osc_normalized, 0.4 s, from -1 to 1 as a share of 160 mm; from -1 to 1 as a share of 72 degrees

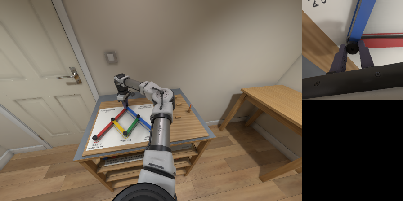R 874 82 854, 0 0 -100, -92 40 0, 25. Base. Camera 255 -14 1372, 78 -13 -62, -16 -99 0

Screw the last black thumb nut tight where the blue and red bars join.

[0.000, 0.000, 0.000, 0.002, -0.002, -0.008, 0.37, 0.000, 0.000, 0.000]
